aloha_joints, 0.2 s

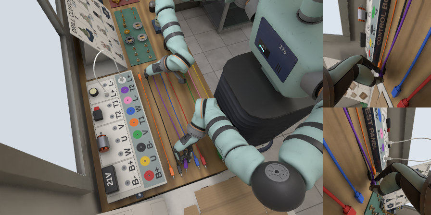R joints 87 51 -90 121 89 -137 133, 488 -206 33, -1 -60 -80, 100 -5 3, 2, tips 13 29 104, 13 49 106, 5 37 53. L joints 100 50 -105 121 88 -123 133, 483 205 34, -1 60 -80, -100 -4 -1, 0, tips 10 -32 105, 17 -49 107, 5 -37 55. Torso joints 181. Base. Camera 589 328 746, -11 -44 -89, -95 30 -3
[1.747, 0.868, -1.831, 2.118, 1.535, -2.151, 2.319, 0.00, 0.010, -0.032, 0.105, 0.017, -0.049, 0.107, 0.005, -0.037, 0.055, 1.513, 0.889, -1.568, 2.104, 1.547, -2.396, 2.317, 0.02, 0.013, 0.029, 0.104, 0.013, 0.049, 0.106, 0.005, 0.037, 0.053, 0.181, 0.000, 0.000, 0.000]

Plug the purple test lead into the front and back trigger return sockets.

[1.734, 0.957, -1.741, 2.145, 1.464, -2.024, 2.256, 0.00, 0.014, -0.039, 0.102, 0.015, -0.039, 0.103, 0.005, -0.037, 0.053, 1.486, 0.980, -1.471, 2.141, 1.466, -2.261, 2.258, 0.00, 0.013, 0.036, 0.102, 0.014, 0.042, 0.104, 0.005, 0.037, 0.055, 0.181, 0.000, 0.000, 0.001]
